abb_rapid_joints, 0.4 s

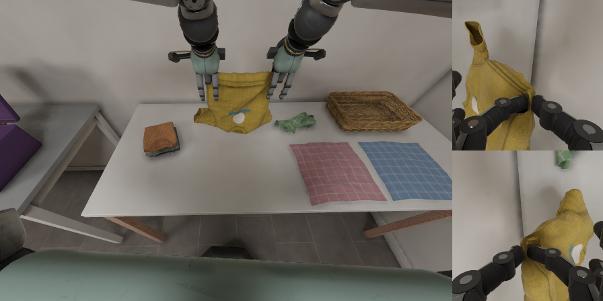R joints 128 31 -110 99 -67 -3 -27, 679 -140 346, 62 6 -78, -78 -7 -62, 1, tips 0 -11 144, 23 77 145, 0 7 145, -23 77 145. L joints 135 17 -119 98 -66 2 -6, 662 86 346, 63 5 -78, 78 6 63, 0, tips 0 11 144, 23 -78 145, 0 -7 145, -23 -79 145. Torso joints 693. Base. Camera 131 3 612, 61 3 -79, 4 -100 0
T_ROB_R: MoveAbsJ [127.6,31.4,-109.7,98.8,-67.1,-2.6,-27.2], vmax, fine, tool0;
T_ROB_R: g_MoveTo 0.7;
T_ROB_R: Set_thumb [0.0,-11.4,143.9];
T_ROB_R: Set_index [23.0,77.3,145.1];
T_ROB_R: Set_middle [0.0,7.0,144.9];
T_ROB_R: Set_ring [-23.0,77.4,145.3];
T_ROB_L: MoveAbsJ [135.2,16.7,-118.5,98.3,-65.8,1.6,-5.8], vmax, fine, tool0;
T_ROB_L: g_MoveTo 0.2;
T_ROB_L: Set_thumb [0.0,11.1,143.9];
T_ROB_L: Set_index [23.0,-77.7,145.0];
T_ROB_L: Set_middle [0.0,-6.8,144.7];
T_ROB_L: Set_ring [-23.0,-78.7,145.1];
Set_torso [692.7];
Set_base [0.0,0.0,0.0];

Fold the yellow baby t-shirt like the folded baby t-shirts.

T_ROB_R: MoveAbsJ [128.0,27.6,-110.9,91.2,-63.0,-5.3,-30.3], vmax, fine, tool0;
T_ROB_R: g_MoveTo 0.0;
T_ROB_R: Set_thumb [0.0,-2.8,140.3];
T_ROB_R: Set_index [23.0,78.1,144.5];
T_ROB_R: Set_middle [0.0,-3.9,139.4];
T_ROB_R: Set_ring [-23.0,77.7,145.1];
T_ROB_L: MoveAbsJ [135.0,16.0,-120.2,91.4,-63.1,-1.8,-11.7], vmax, fine, tool0;
T_ROB_L: g_MoveTo 0.4;
T_ROB_L: Set_thumb [0.0,3.6,140.4];
T_ROB_L: Set_index [23.0,-78.2,144.9];
T_ROB_L: Set_middle [0.0,5.0,139.1];
T_ROB_L: Set_ring [-23.0,-78.6,145.2];
Set_base [0.1,0.2,0.0];
